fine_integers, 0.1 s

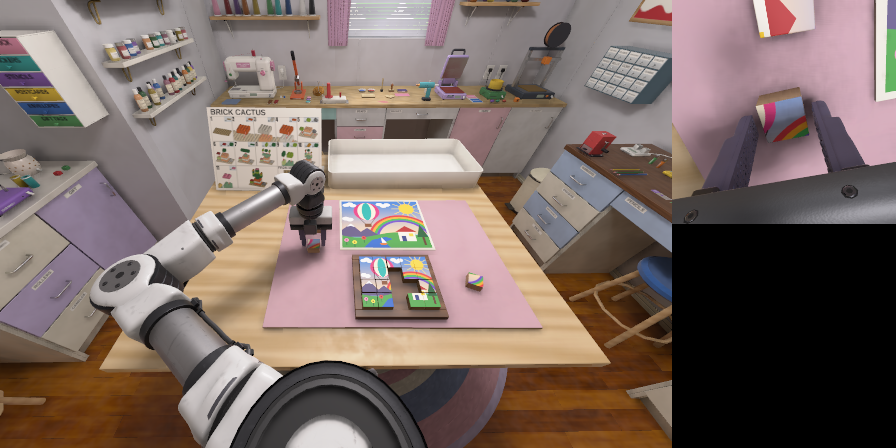R 709 31 40, 0 0 -100, -6 -100 0, 46. Base. Camera 251 -5 569, 70 -5 -71, -7 -100 0
70902,3075,4016,-31360,878,16,4609,0,0,0

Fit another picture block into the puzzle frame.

70901,3077,3845,-31362,873,7,3009,-1,-16,-1
